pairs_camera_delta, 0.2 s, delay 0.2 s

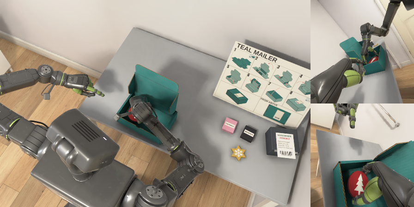R -86 41 1432, 4 47 88, -25 -85 47, 77, tips 15 0 125, 24 92 125, 6 92 125, -10 43 56, -22 42 51. L -290 -39 1405, 46 46 76, -88 17 43, 0, tips 33 -78 95, 29 -110 122, 5 -40 64, -10 -38 59, -22 -37 55. Base. Camera 2136, 1 -48 -88

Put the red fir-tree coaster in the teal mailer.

R: position x=-1 y=+19 z=+35 rotation rx=+0.1 ry=+0.0 rz=+0.1 grip=-15 thumb thumb_x=+1 thumb_y=+11 thumb_z=+1 index index_x=-1 index_y=-6 index_z=+1 middle middle_x=+0 middle_y=-5 middle_z=+0 ring ring_x=+0 ring_y=-1 ring_z=+0 little little_x=+0 little_y=+0 little_z=+0 | L: position x=+0 y=+0 z=+0 thumb thumb_x=+0 thumb_y=+0 thumb_z=+1 index index_x=-1 index_y=+0 index_z=+0 middle middle_x=+0 middle_y=+0 middle_z=+0 ring ring_x=+0 ring_y=+0 ring_z=+0 little little_x=+0 little_y=+0 little_z=+0 | base forward=+0 left=+0 turn_left=+0.0
